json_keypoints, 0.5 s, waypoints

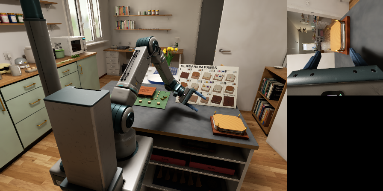R 477 -351 105, -36 -87 -34, -8 39 -92, 80. Base. Camera -451 -258 560, 87 25 -42, 27 -96 -1
{"arm": {"points": [520.5, -247.0, 145.8, 481.0, -370.7, 150.3, 473.2, -331.3, 59.1]}, "base": [0.0, 0.0, 0.000]}

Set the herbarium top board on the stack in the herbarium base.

{"arm": {"points": [527.8, -184.6, 212.6, 530.2, -307.6, 153.5, 486.7, -206.5, 84.3]}}
